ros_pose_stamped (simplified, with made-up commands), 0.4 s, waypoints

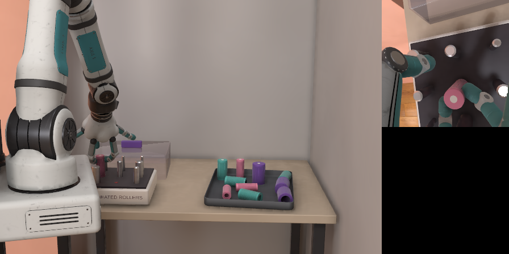R 211 475 124, -3 52 -85, 10 -85 -52, 46, tips 0 -33 147, 112 -36 130, 17 24 145, -18 25 146, -113 -37 129. Base. Camera 84 -1135 554, 24 95 -22, 97 -25 0
pose: {position: {x: 0.2111, y: 0.4745, z: 0.1239}, orientation: {x: -0.961, y: -0.055, z: 0.001, w: 0.272}}
gripper: {position: 0.0458}
thumb: {thumb_x: 0.0000, thumb_y: -0.0327, thumb_z: 0.1465}
index: {index_x: 0.1116, index_y: -0.0363, index_z: 0.1304}
middle: {middle_x: 0.0169, middle_y: 0.0243, middle_z: 0.1454}
ring: {ring_x: -0.0179, ring_y: 0.0246, ring_z: 0.1457}
little: {little_x: -0.1129, little_y: -0.0370, little_z: 0.1291}
base: {forward: 0.0000, left: 0.0000, turn_left: 0.000}

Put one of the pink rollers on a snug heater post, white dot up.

pose: {position: {x: 0.2112, y: 0.4724, z: 0.1237}, orientation: {x: -0.961, y: -0.055, z: 0.001, w: 0.271}}
gripper: {position: 0.0561}
thumb: {thumb_x: 0.0000, thumb_y: -0.0369, thumb_z: 0.1465}
index: {index_x: 0.1141, index_y: -0.0369, index_z: 0.1277}
middle: {middle_x: 0.0072, middle_y: 0.0333, middle_z: 0.1419}
ring: {ring_x: -0.0059, ring_y: 0.0367, ring_z: 0.1422}
little: {little_x: -0.1128, little_y: -0.0371, little_z: 0.1292}
base: {forward: -0.0002, left: -0.0001, turn_left: 0.000}
